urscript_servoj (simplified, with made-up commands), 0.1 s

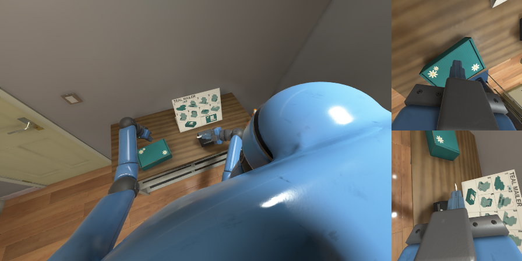R joints 51 -11 107 57 -92 -141, 410 -329 174, 67 50 -55, 69 -15 71, 0. L joints -20 34 61 13 -90 -29, 603 -30 154, 1 -25 -97, -76 -63 16, 0. Torso joints 719. Base. Camera 88 -40 907, 45 -31 -84, -57 -82 0
right: servoj([0.8955, -0.1853, 1.8750, 0.9914, -1.6123, -2.4608])
right: rq_move(254)
left: servoj([-0.3515, 0.6007, 1.0560, 0.2304, -1.5643, -0.5004])
left: rq_move(255)
set_torso([0.719])
set_base([0.000, 0.000, 0.0000])

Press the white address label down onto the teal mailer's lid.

right: servoj([0.7320, -0.2305, 1.9586, 0.9753, -1.5132, -2.3471])
right: rq_move(255)
left: servoj([-0.3564, 0.6707, 0.9256, 0.2516, -1.5312, -0.5470])
set_base([0.000, 0.000, -0.0003])
